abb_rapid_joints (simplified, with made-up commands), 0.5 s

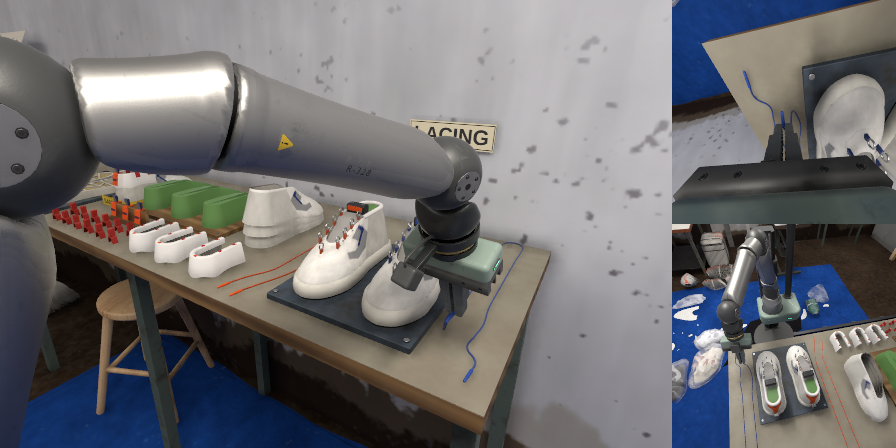R joints 31 15 6 93 9 51 -23, 565 -217 66, 39 -3 -92, 10 99 1, 3. Torso joints 284. Base. Camera 69 -349 374, 77 52 -36, 56 -83 0
MoveAbsJ [30.6,14.5,6.0,93.0,8.5,51.1,-23.1], v10, fine, tool0;
g_MoveTo 3.0;
Set_torso [283.7];
Set_base [0.0,0.0,0.0];

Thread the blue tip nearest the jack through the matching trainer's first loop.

MoveAbsJ [28.5,4.1,6.0,103.5,7.4,41.3,7.1], v100, fine, tool0;
g_MoveTo 0.2;
Set_base [0.0,0.1,0.0];
